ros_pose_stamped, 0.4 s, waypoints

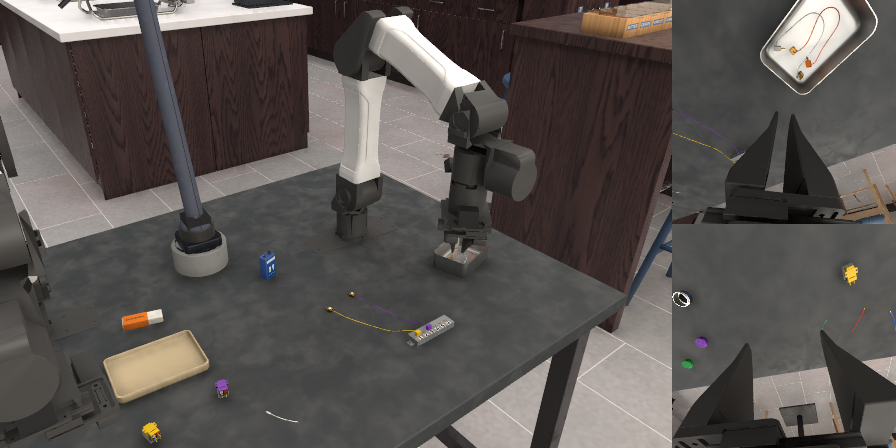R 397 -296 121, -1 0 -100, -7 100 0, 75. L 303 358 78, 1 -2 -100, 64 77 -1, 14. Camera 892 -250 575, -75 46 -48, 53 85 0
right_pose: {position: {x: 0.3972, y: -0.2960, z: 0.1208}, orientation: {x: 0.033, y: -0.999, z: 0.000, w: 0.006}}
right_gripper: {position: 0.0750}
left_pose: {position: {x: 0.3032, y: 0.3581, z: 0.0779}, orientation: {x: 0.340, y: 0.941, z: -0.007, w: 0.007}}
left_gripper: {position: 0.0138}

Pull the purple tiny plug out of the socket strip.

right_pose: {position: {x: 0.3972, y: -0.2958, z: 0.1208}, orientation: {x: 0.033, y: -0.999, z: 0.000, w: 0.006}}
left_pose: {position: {x: 0.3525, y: 0.2860, z: 0.0755}, orientation: {x: 0.142, y: 0.990, z: -0.003, w: 0.004}}
